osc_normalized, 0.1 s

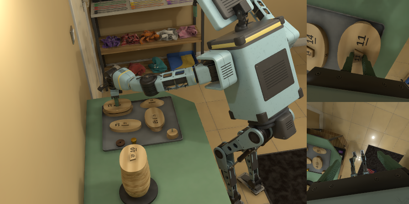R 513 -102 462, 0 0 -100, 0 -100 0, 110. L 568 566 68, 0 0 -100, 86 -52 0, 25. Base. Camera -1004 1352 1395, 66 -44 -61, -60 -79 -8

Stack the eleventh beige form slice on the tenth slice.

[0.000, 0.000, 0.000, 0.000, 0.000, 0.000, -1.00, -0.097, 0.045, 0.091, 0.001, 0.000, -0.026, 1.00, 0.000, 0.000, 0.000]
